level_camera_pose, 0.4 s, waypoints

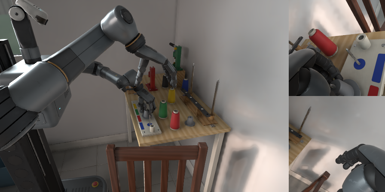R 30 243 566, 0 100 1, 99 0 13, 96, tips 17 -13 122, 29 106 123, 6 107 125, -18 107 121. L 2 570 889, -1 100 0, -89 -1 46, 22, tips 16 -27 123, 25 -67 125, 6 -65 124, -13 -42 57. Base. Camera 628, -1 47 88, 100 2 0
R507561392500600501599500513096t500500500i500500500m500500500r500500500 L501643472499600500411499546022t500500500i500500500m500500500r500500500 B500500500

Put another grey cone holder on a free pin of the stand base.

R507561392500600500599500513096 L501644472499600500411500545008t502486496i499509498m500506498
